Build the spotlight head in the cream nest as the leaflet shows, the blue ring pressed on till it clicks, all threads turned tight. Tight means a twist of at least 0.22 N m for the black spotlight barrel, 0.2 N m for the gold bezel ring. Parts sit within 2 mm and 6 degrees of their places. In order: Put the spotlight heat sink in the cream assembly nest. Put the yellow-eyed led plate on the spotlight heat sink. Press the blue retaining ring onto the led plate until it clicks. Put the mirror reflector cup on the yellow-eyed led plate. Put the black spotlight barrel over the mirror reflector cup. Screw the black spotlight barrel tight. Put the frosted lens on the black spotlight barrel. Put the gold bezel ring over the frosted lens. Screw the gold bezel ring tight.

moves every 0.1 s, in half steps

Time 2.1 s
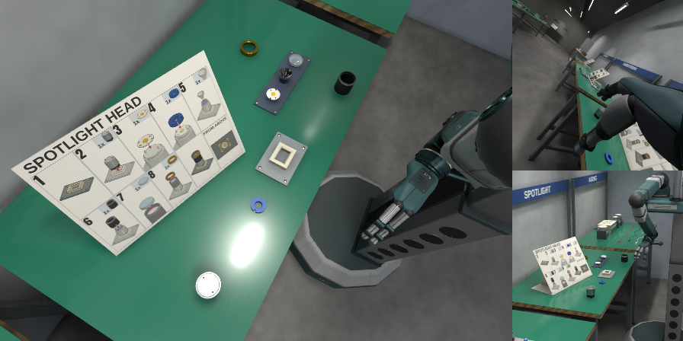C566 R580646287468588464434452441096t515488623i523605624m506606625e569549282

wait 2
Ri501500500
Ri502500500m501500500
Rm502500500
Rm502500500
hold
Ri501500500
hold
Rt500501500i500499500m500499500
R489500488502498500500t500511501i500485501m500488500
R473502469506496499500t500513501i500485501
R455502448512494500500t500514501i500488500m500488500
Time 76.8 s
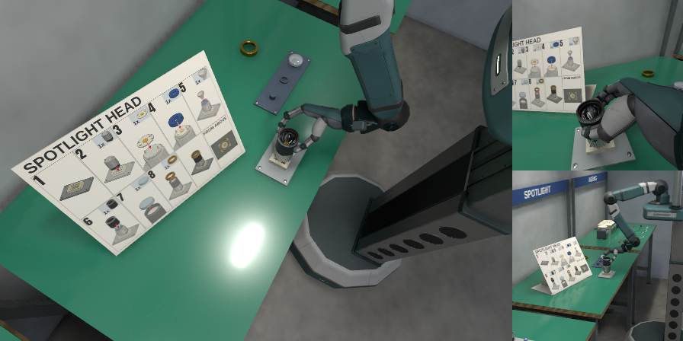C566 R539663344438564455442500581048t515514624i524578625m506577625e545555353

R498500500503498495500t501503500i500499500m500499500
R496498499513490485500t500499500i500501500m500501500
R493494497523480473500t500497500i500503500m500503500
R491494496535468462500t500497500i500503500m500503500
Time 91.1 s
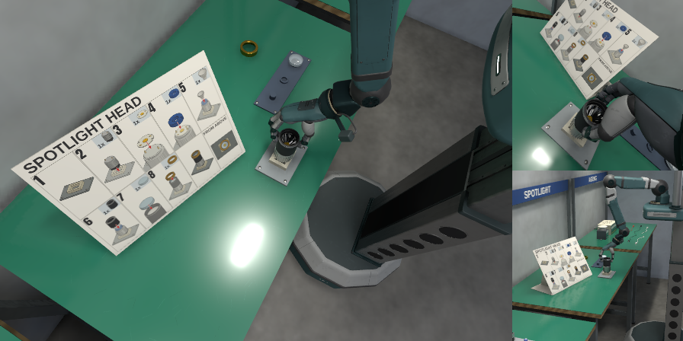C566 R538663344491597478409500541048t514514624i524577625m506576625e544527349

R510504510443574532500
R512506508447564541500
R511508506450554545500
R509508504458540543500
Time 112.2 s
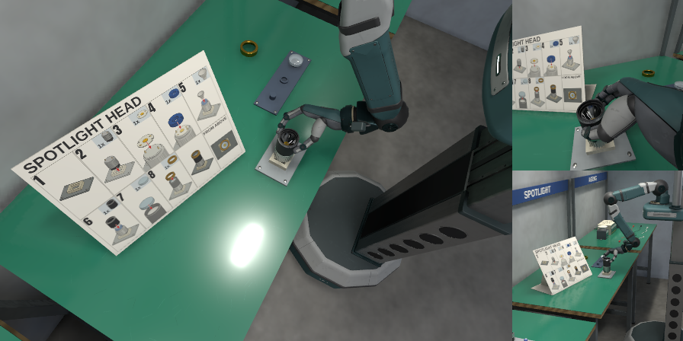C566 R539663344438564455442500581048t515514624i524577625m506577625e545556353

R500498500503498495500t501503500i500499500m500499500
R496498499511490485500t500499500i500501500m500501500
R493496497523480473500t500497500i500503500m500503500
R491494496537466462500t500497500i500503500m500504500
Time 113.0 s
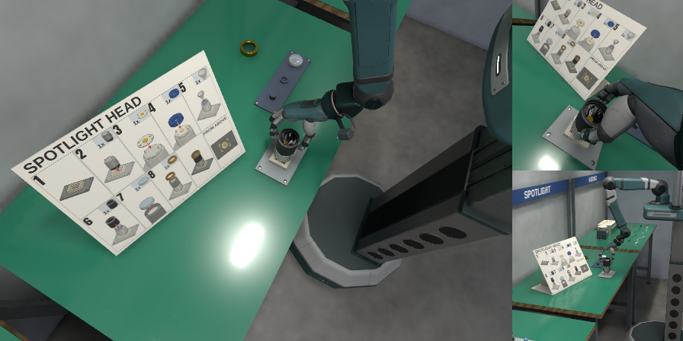C566 R538663344487596476411499545057t515510624i524582625m506581625e543530350

R495496487560416482500t500501500
R499498486560412492500
R502500487562412502500m500501500
R504502487562416512500
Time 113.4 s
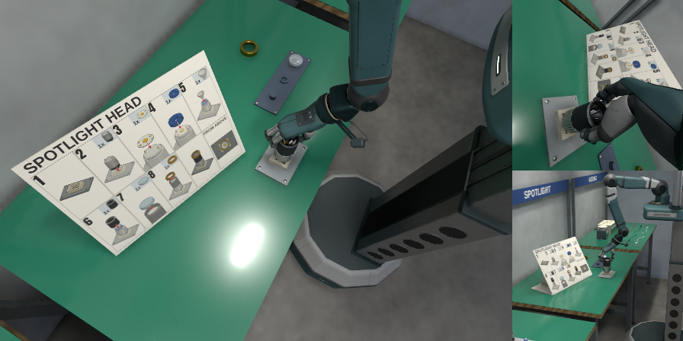C566 R537663343494597522403499476057t515511624i524582625m506582625e543525344

R508504488562420522500
R513506491559430531500
R513508493556440538500
R511508496546456538500
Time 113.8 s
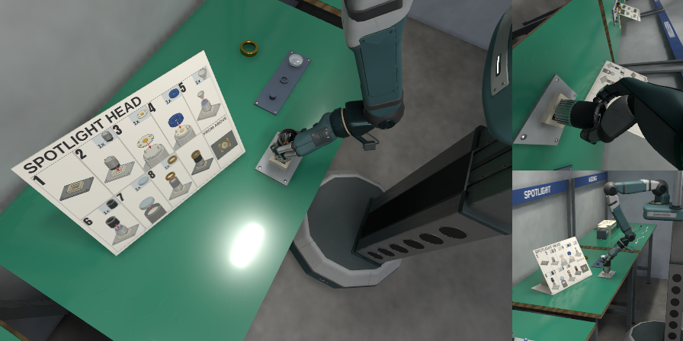C566 R538663342457576548425500433057t515511624i524582625m506582625e542538338

R507506496535470532500
R504504499520484518500
R502502500
R500500500500500502500
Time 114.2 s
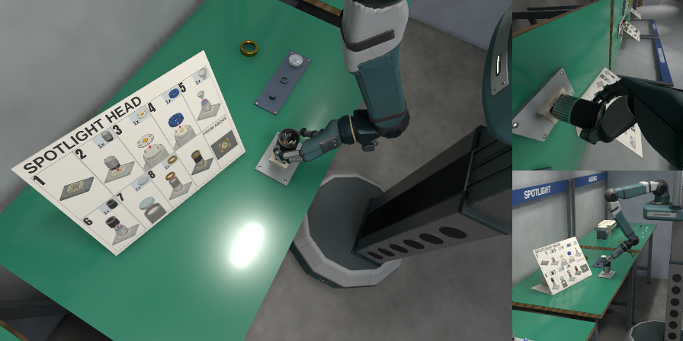C566 R538663342444565552432500426057t515511624i524582625m506582625e543548337

hold
hold
Rt500506500i500495500m500495500
R500500500500500498500
R500500500498502498500t500501500i500495500
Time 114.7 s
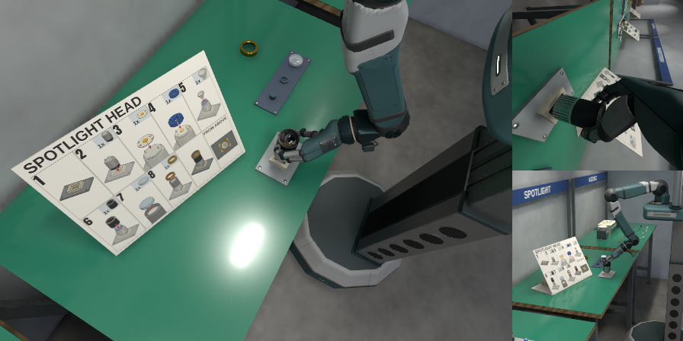C566 R538663342444565552432500426052t515513624i524580625m506580625e543548337

R500500500498502498500t500501500i500499500m501500500
R500500500498502498500t501505500i500498500m500499500
R500500500497502496500t501510500i499497500m500497500
Rt501512499i499496499m500496499
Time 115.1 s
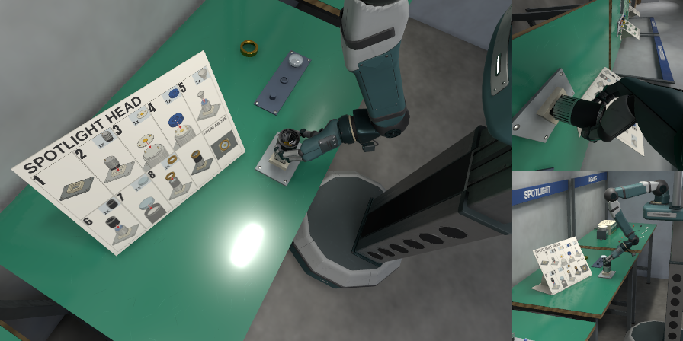C566 R538664342446567551431500427050t515514624i524578626m506578625e543547337

R498498500497502496500i499495499
R496496501487510486500t501512498i500494499m500494499
R495496503475522476500
R491494506459538467500
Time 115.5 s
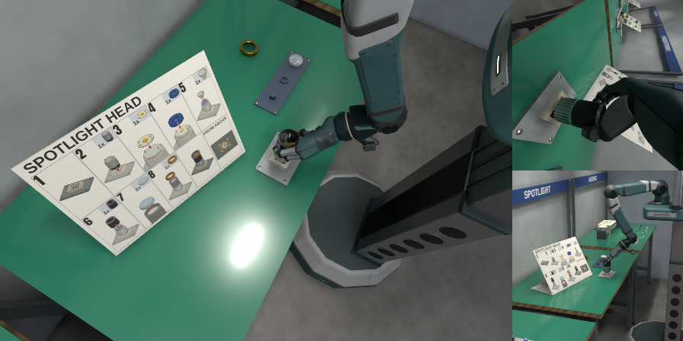C566 R538664342456576548426500433048t514515624i524578625m506578625e543541338

R489492506448554464500t502511499
R489492508440566467500
R492494510440576475500
R494496511438582484500
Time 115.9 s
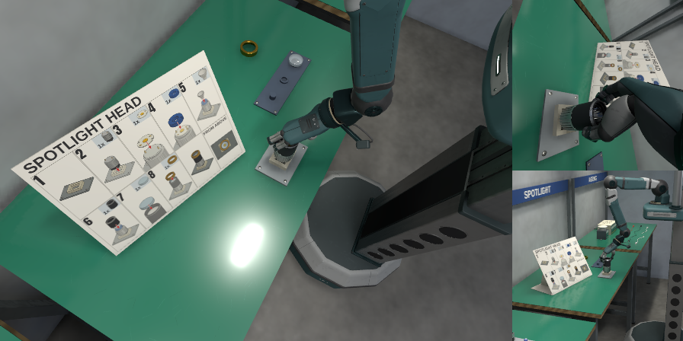C566 R538663343492597524404499473048t514515624i524578625m506577625e543527343

R496498511440586494500
R500498512440586504500
R502500512439586512500
R506502511441580522500t504511499
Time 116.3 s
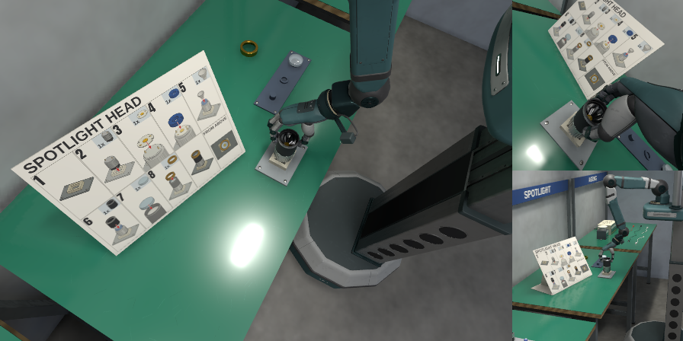C566 R538663343493598483406499534048t514515624i524577625m506577625e544528349

R510504510443574532500
R512506508447564539500
R511508506450554545500
R509508504460540543500
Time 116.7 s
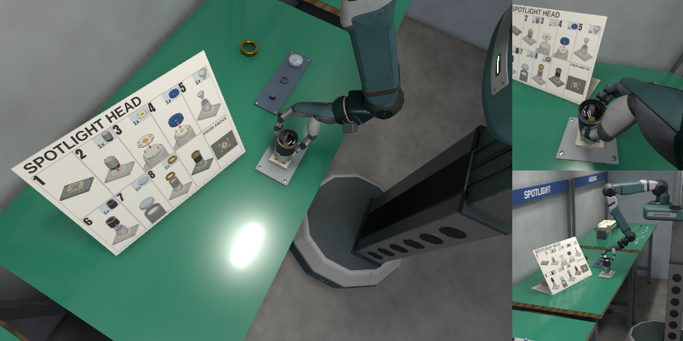C566 R538663344455580459432500573048t515515624i524578625m506577625e544544352

R509508504469528537500
R505504503482514522500
hold
R498500500
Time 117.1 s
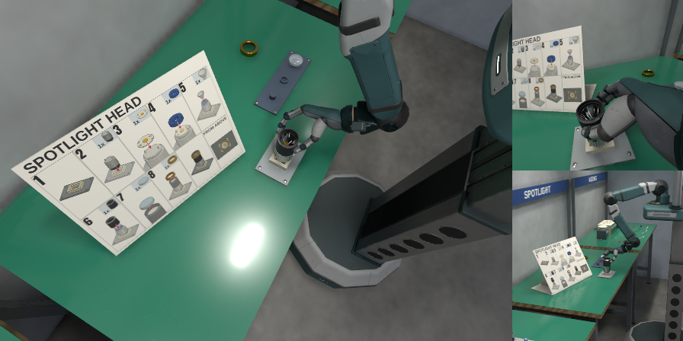C566 R539663344438564455442500581048t515514624i524578625m506577625e545556353

hold
Rt502509500i499496500m500497500
Rt500503500i500499500m500499500
R498500500503498495500t500499500i500501500m500501500
R496498499515490483500t500497500i500503500m500503500
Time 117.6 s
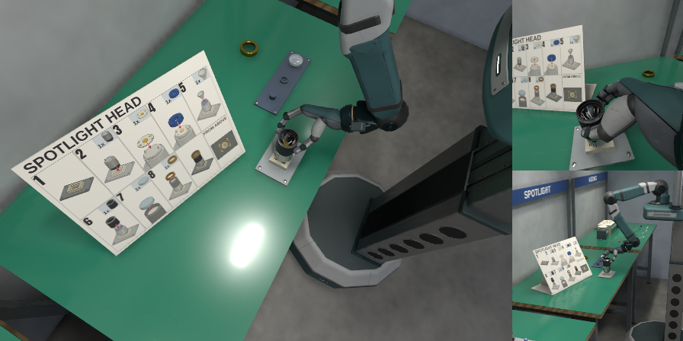C566 R539664344439565456441500581050t515513625i524579625m506578625e545555353

R491496498527478470500t500497500i500503500m500503500
R489494496540462457500
R489492494552444453500
R490492492560428455500m500501500
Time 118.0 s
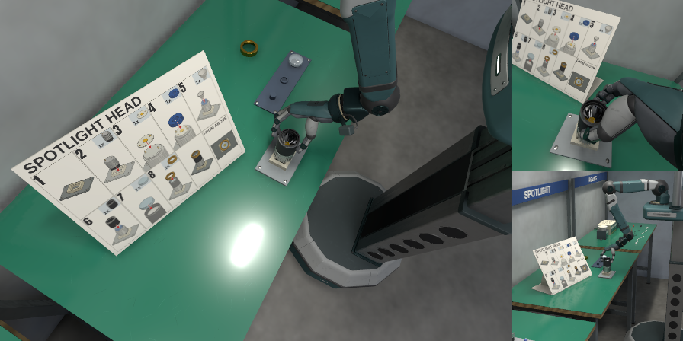C566 R538663344476592468418498558056t515510625i524581625m506580625e543537352

R492494489564416465500
R493496487567408476500m500501500
R495498487569402488500i500501500
R501500485569402500500t500501500m500501500
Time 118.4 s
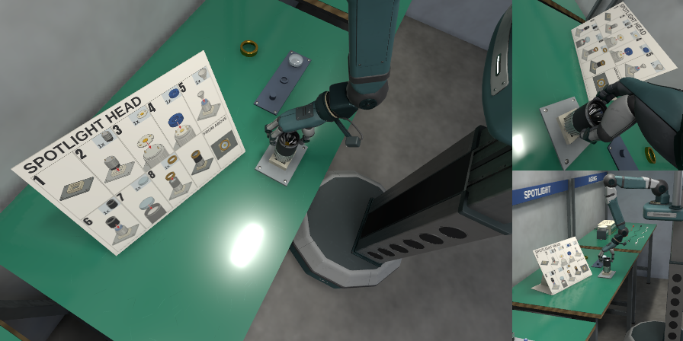C566 R538663343499600504400498503056t515510625i524582625m506581625e544526346

R505500485567406511500
R508502488558424517500
R509504492545444520500
R505504495525470513500
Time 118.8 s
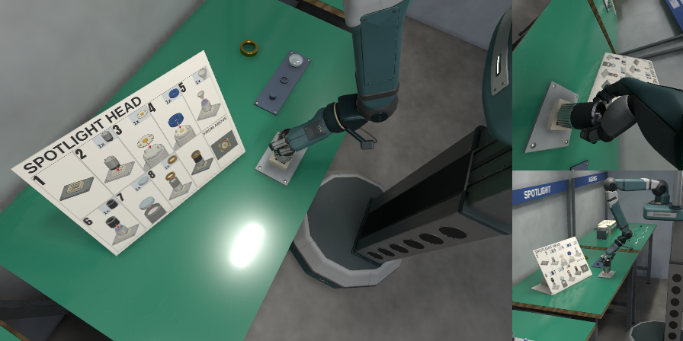C566 R538663342474588540416500446056t515511625i524582625m506582625e543531340

R502502500509490506500
R500500500
hold
Rt500505500i499495500m500495501
hold
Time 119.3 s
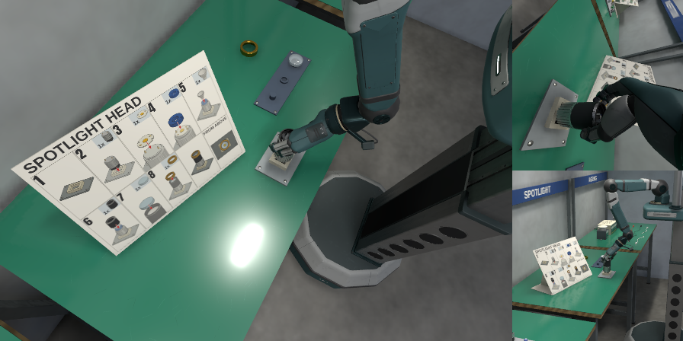C566 R538663342472587541417500445055t515512625i524581625m506581625e543533339

R500500500498502498500t500499500i500495500m500495500
Rt500498500i500495500
R500500500498502498500t501504500i500499500
R500500502498504498500t501510499i500499499m500498499
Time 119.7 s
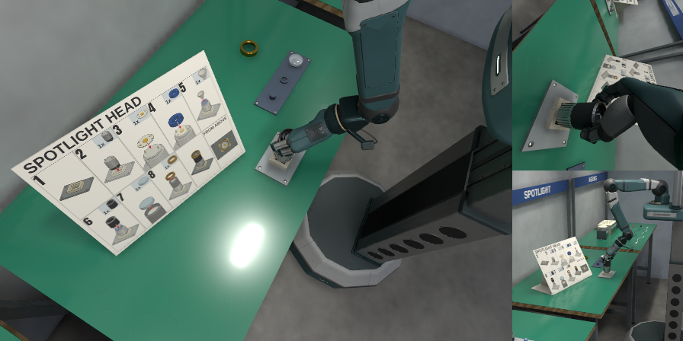C566 R538663342474588541416500446051t515511625i524577626m506577625e543533339

R500498502498504498500t501514498i500497499m500496499
R500498500498502498500t501512499
R498498500495506497500i499494500m500494499
R496498503484520491500
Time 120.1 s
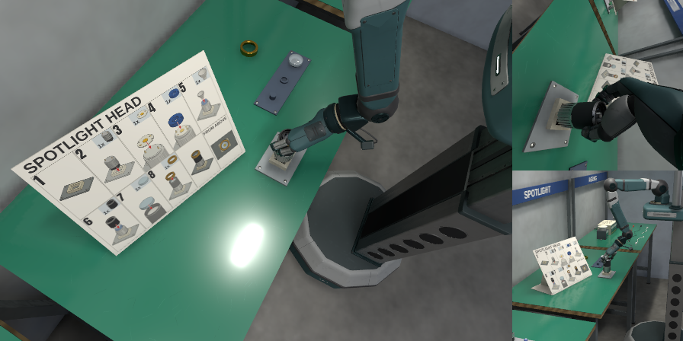C566 R538663342476589539414500448048t515514624i524577625m507577625e543532340

R495496505469538486500
R494496509454560483500
R494496511444576485500
R496498513440586494500
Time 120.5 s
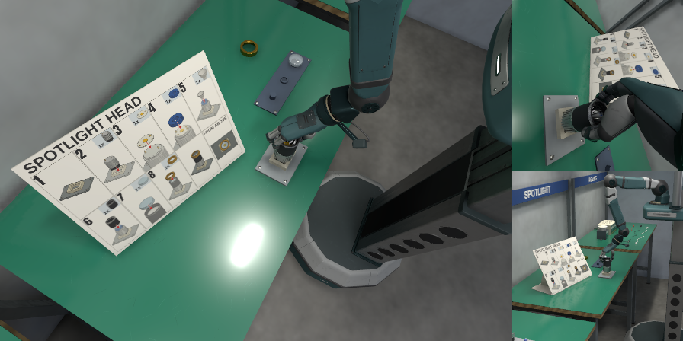C566 R538663343497599515401499485048t514514624i524577626m507577625e543525344

R498498513439588502500
R502500512439588512500
R506502511441582520500
R508504511450566524500t503512499
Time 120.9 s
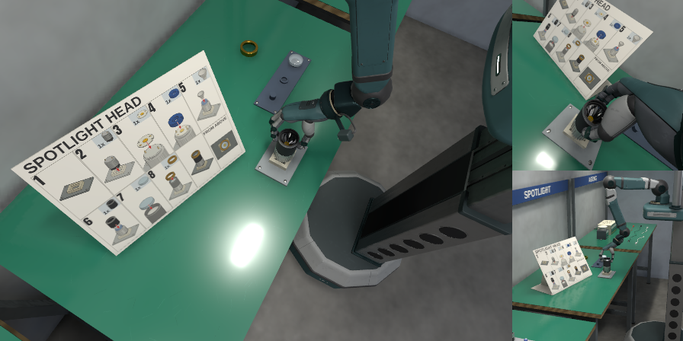C566 R538663344487596475411500546048t514514624i524576626m507577625e543530350

R507504507462548524500
R505502505478526515500
R502502502493510505500
hold
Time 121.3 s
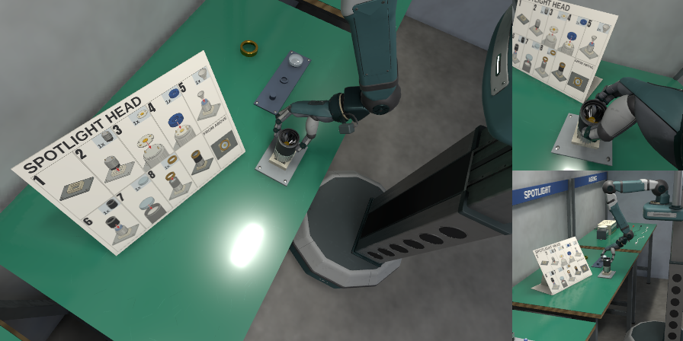C566 R538663344469588464424500565048t515514625i524576626m507577625e543537352

R500500500
Rt502509499i500497499m500496499
Rt500503500i500499500m500499500
R500500500504496497500t500499500i500501500m500501500
R498498498514482489500t500497500i500503500m500503500
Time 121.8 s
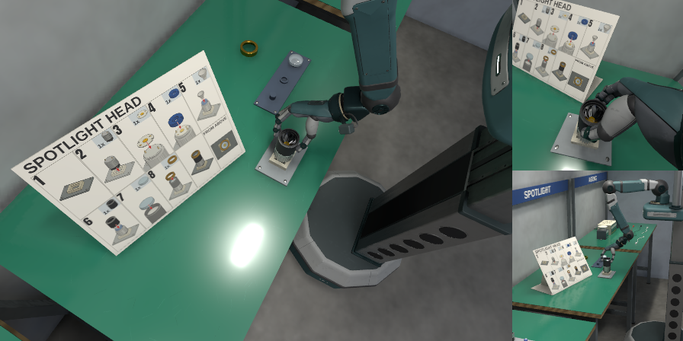C566 R538663344472589465422500563051t515512625i524578626m507578625e543537352

R493498495527466482500t500496500i500504500m500504500
R492496491542444477500
R492496489555426477500
R496496489560416484500t500501500i500502500m500501500
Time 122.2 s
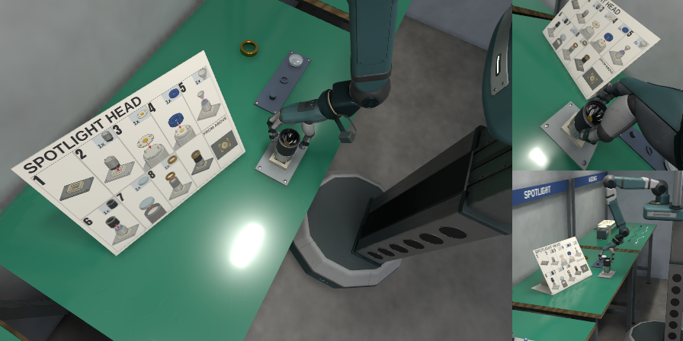C566 R538663344494599485405499532057t515509625i524581626m507581625e544527349

R498498488560414492500t500502500m500501500
R502500487559414500500
R504502487559418511500
R508504488552432516500
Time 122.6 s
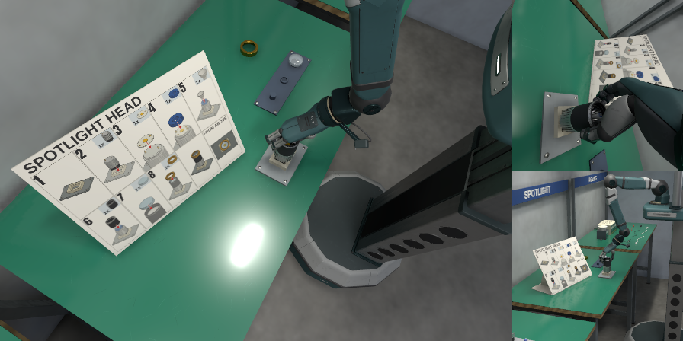C566 R537663343491596525404499471057t515510625i524582626m507582625e543527343

R507504493540448516500
R505502495522472510500
R502500500509490504500
R500500500
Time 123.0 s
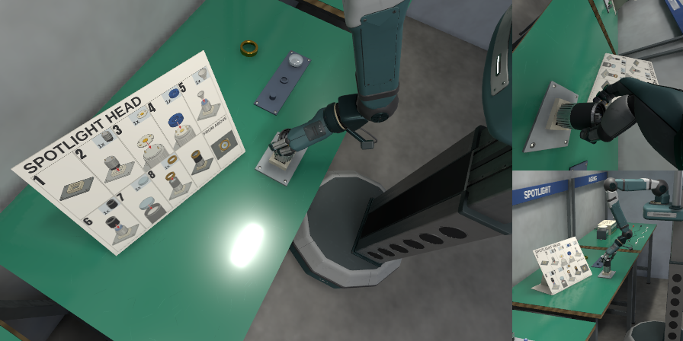C566 R538663343476589539415500448057t515511625i524582626m507582625e543531340

hold
Rt500505500i500495500m500495500
hold
R500500500498502498500t500499500i500495500m500495500
Rt500498500i500494500m500495500
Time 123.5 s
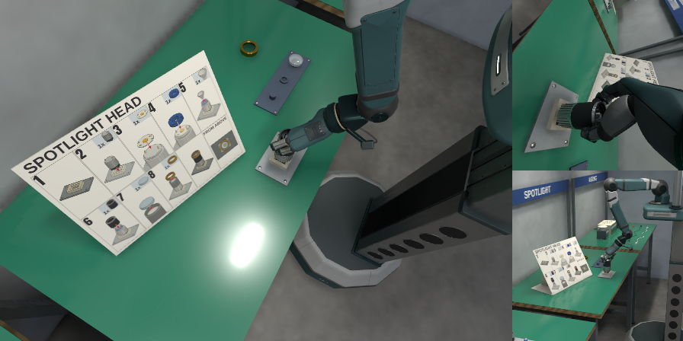C566 R538663342476589539414500448051t515513625i524578626m507578625e543531340

R500500500498502498500i500494500m500501500
Rt500501500i500499500m499500500
R500500502498502500500t501510499i499497499m500497499
R500500502498502500500t501518498i499493498m500492498
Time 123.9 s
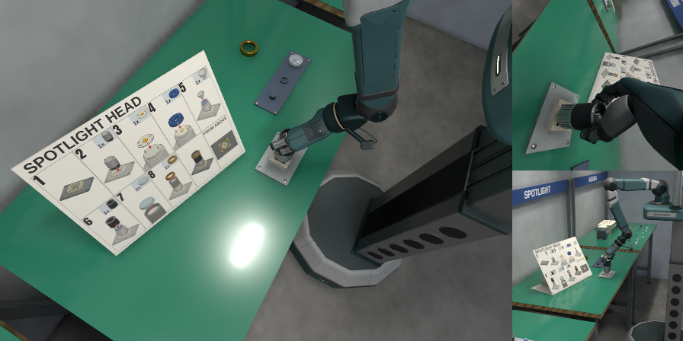C566 R538663342478590538414500450050t515511625i524576626m506577625e543531340

R498498502498504498500t502522497i499489498m500490498
R498498502489512494500
R496498503480524490500t502522496i498487498m499488497
R495498505471538487500
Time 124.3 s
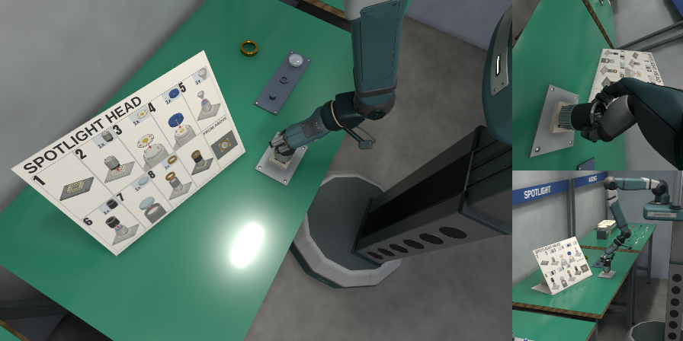C566 R538663343484593533409500458047t515513624i524575625m506575625e543529341

R495498507465548487500
R497498507467546490500
R499498506474538493500
R499498504485522497500
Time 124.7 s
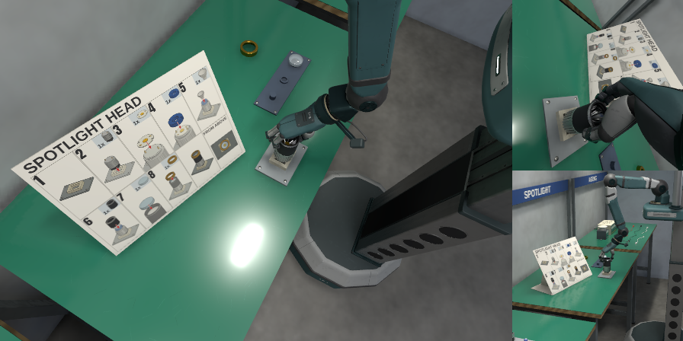C566 R537663343498599514401500487047t512513624i524574626m506575625e544525344

hold
Rt507523497i499489498m500489498
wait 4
R503498504t508523496
hold
hold
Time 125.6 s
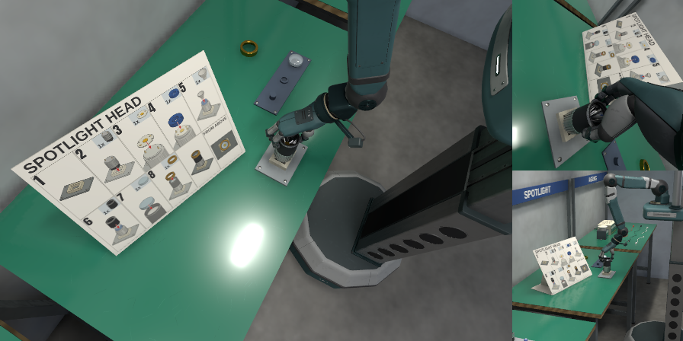C566 R537663343499599512400500490046t513513624i525574626m506575625e544525345

hold
R501498504492514500500
R499498506484526499500
R500498508480532500500t508522496i497488497
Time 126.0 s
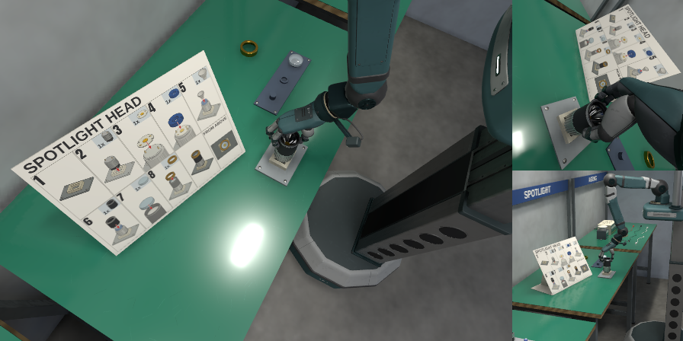C566 R537663343500600505400500501046t512513624i525574626m506575625e544525346

R502498508480532500500
R501498506486522501500
Rt510522496
hold
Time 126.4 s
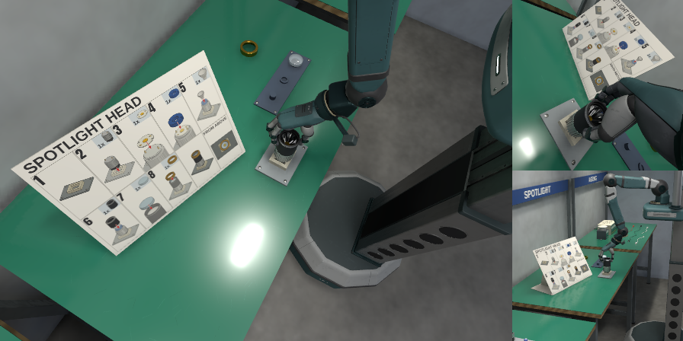C566 R537663343500600497401500513046t512513624i525574626m506575625e544525347

hold
R501500506492514502500
R502500508482528504500
R504500509478534504500
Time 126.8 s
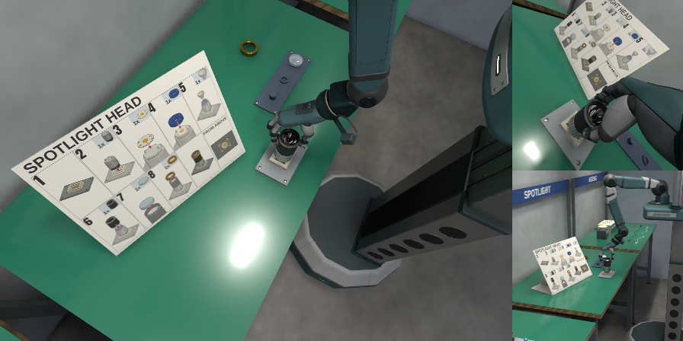C566 R537663343498600491402500521046t513513624i525574626m506575625e544526348

R504500509478532504500t511523496
R504500507486520503500
hold
R501500506498504500500
Rt513522496
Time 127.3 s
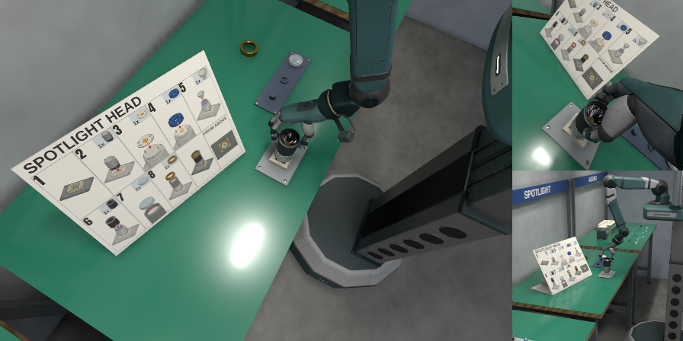C566 R537663343494598482406500534046t512514624i525574626m506575625e544527349

hold
Rt510517498i498491498m500491498
Rt503506500i499497500m500497500
Rt500499500i500501500m500501500
Rt500497500i500503500m500503500
Rt500495500i500505500m500505500
Rt502494500i499510500m500507500
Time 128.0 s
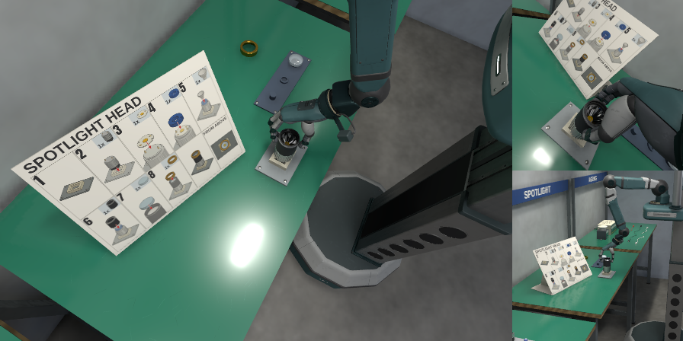C566 R538663344494598482406500535053t512510624i525578626m507579626e544527349

Rt502499500i499508500m500505500
R500498502t502501500i499503500
hold
Rt501502500
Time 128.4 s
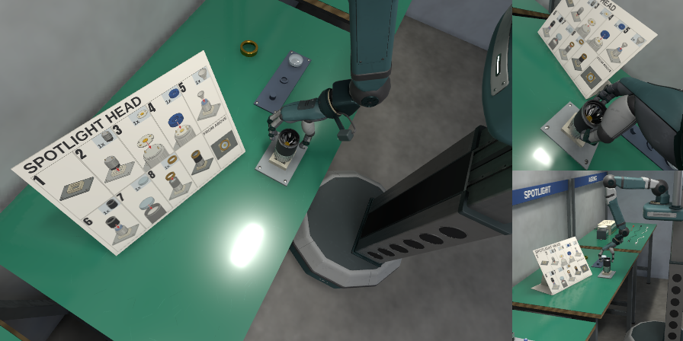C566 R538663344494598482407500536061t514509624i524584626m507584626e544527350

R500496500
R500478500t501501500
R500456500502498500500
R500438498508488498500
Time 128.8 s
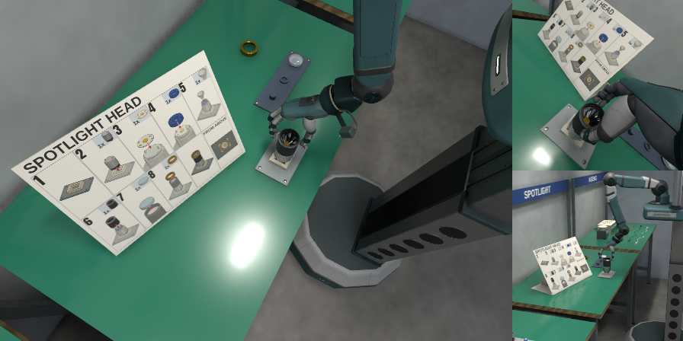C566 R538658344494598483406500535059t515510624i524584626m507584626e544522350

R499432496513478495500
R499442496517474495500
R499460496516476497500
R500480498510486498500
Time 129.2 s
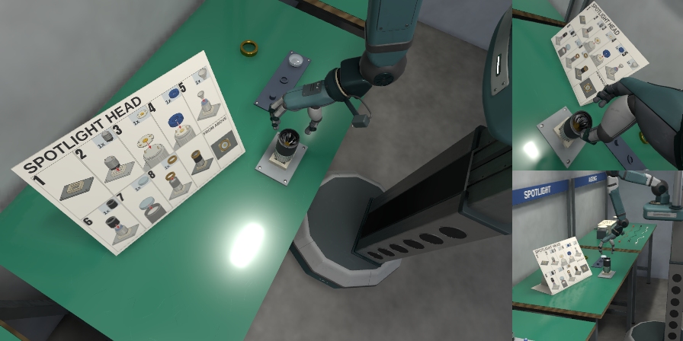C566 R538647344498600493402500520059t515510624i524584626m507584626e548508348

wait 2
R500500500500500500500
hold
Rt500498500i499503500m499495498
Rt500491501i497510500m498481489
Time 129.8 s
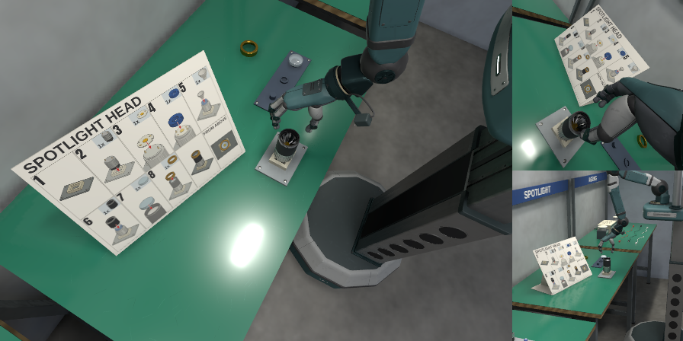C566 R538646344499600494402500517059t515510624i524585626m506583625e548507347

Rt500484500i494517499m499463469
Rt501482499i494517498m500468461
Rt501487498i495511498m501483464
hold
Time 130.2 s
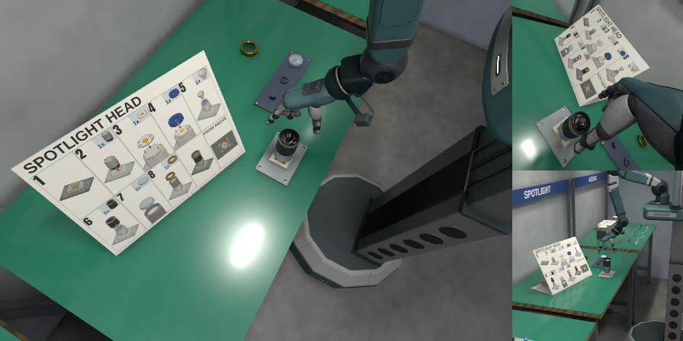C566 R538646344499600494402500517070t516490624i517605624m505544583e548507347

Rt500498499
Rm501500497
hold
Rm500500499
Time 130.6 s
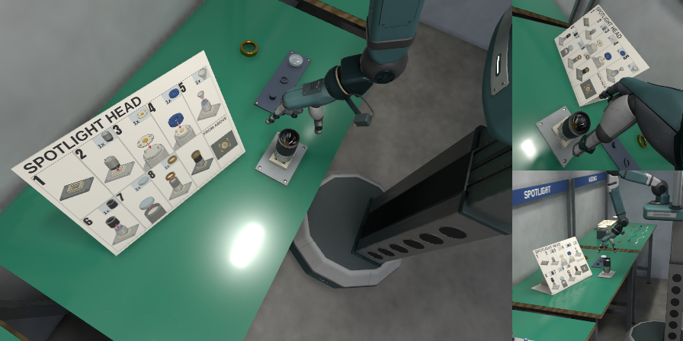C566 R538646344499600494402500517071t516488623i516604624m506544574e548507347

hold
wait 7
R503506524500508500500t499515502i499490501
R508516549498518500500t499517499i499487501
R511524573496528501500t500516496i500488499
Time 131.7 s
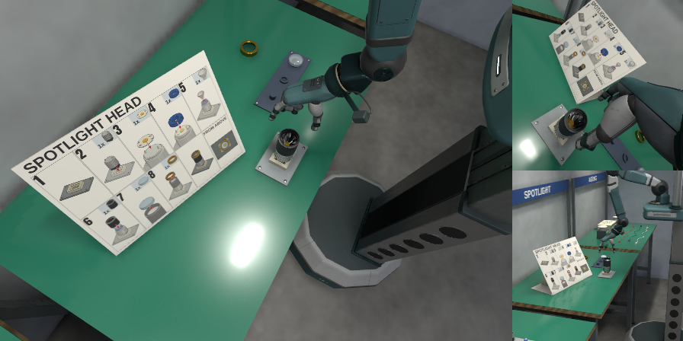C566 R538647347499600494402500521060t515496624i515598626m506544574e548509352

R514528589496532501500t500511489i500489490
R513530597498534500500t500504494i500491489
R516532601498536500500t500503493i500496492
R516532603496536503500t500502497i500500499
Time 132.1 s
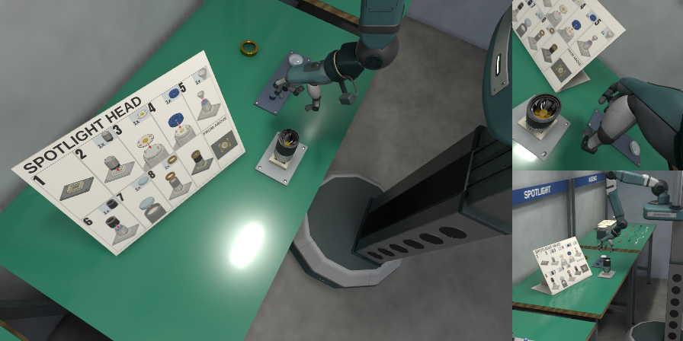C566 R540653364497600492410500543038t515510616i515582616m506544574e551515369

R516532603496536503500t500507496i500496500m500500499
R517532605498534502500t500502497i500498496m501500500
R517532605498534502500t500505499i500496499m500500499
R519532604498532502500t500508499i501492499m500500497
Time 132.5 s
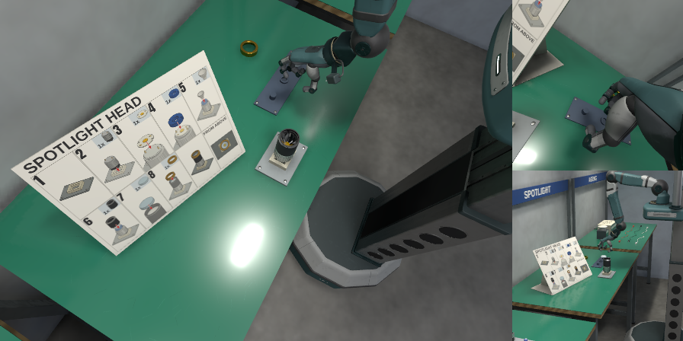C566 R543660385493599491424500565032t515514611i515580613m506544574e557522385

R519532604498532502500t500498499i500501498m500500501
R519532604498530502500m500500501
R519532604498528502500
R519532604498528502500
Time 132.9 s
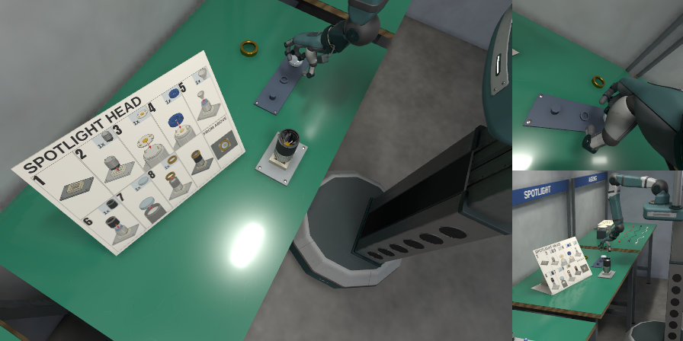C566 R547667408488599491442501581033t515514610i515580611m506544574e566528398

R518532602498526502500i500501500
R519534594500522502500
R516536580500518502500
R512540551500512502500
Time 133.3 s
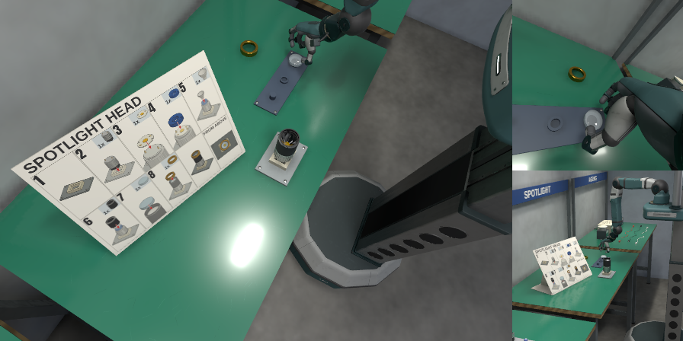C566 R549674426486599492455501589034t515513610i515581611m506544574e574535406

R507536523
R504522507
R502508502
hold
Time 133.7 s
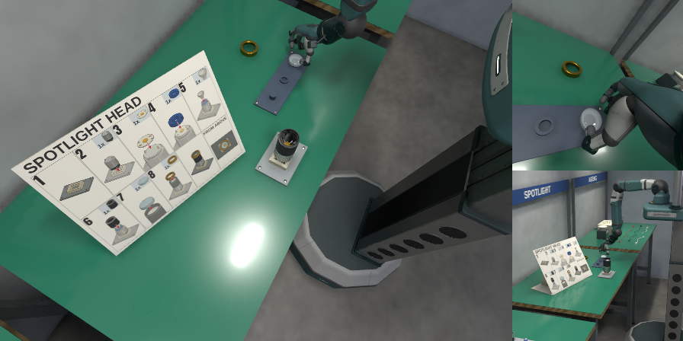C566 R550680430485599492458500591034t515513610i515581611m506544574e576540407

R502500500
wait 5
R500500498
hold
hold
hold
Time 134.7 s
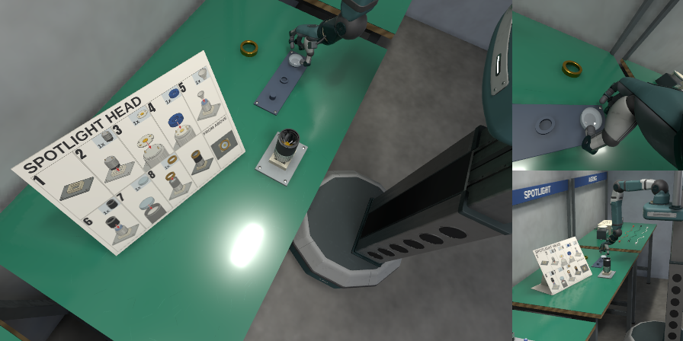C566 R550680430485599493458500591034t515513610i515581611m506544574e576540407

R500512500
R502524498
R502528498
R500524498
